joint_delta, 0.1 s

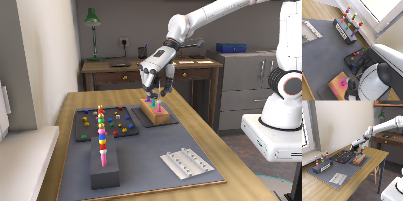R joints 7 0 115 26 51 -85, 576 48 111, 1 0 -100, 77 64 1, 7, tips 24 47 154, 25 87 157, 9 63 98, -14 58 88, -31 56 80. Torso joints 329. Base. Camera 623 981 427, -2 -94 -33, -100 2 0

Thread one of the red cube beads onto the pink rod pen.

R501484465454549529500t500500500i500500500m500500503r500500503l501499502 B500500500
